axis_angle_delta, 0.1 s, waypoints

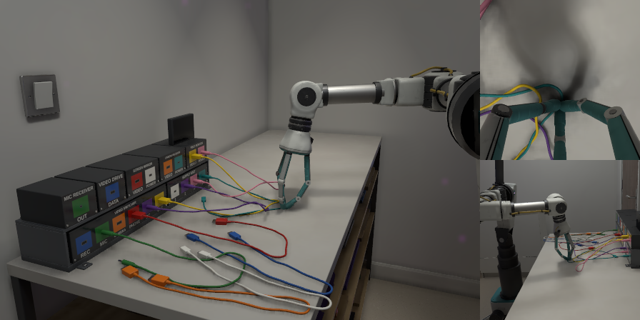R 463 -407 13, 13 13 -98, -75 66 -2, 0, tips 0 -5 200, 2 4 200, -5 3 202. Base. Camera 199 548 393, 37 -89 -25, -93 -38 -1

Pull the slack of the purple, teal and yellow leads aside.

position: -0.7 -3.5 -0.5; rotation: -0.02 0.01 1.00 17.3; gripper: 2.0; thumb: 0.0 1.6 -0.6; index: -1.8 -1.3 -0.9; middle: 2.2 -1.3 -1.1
base: 0.0 0.0 0.0
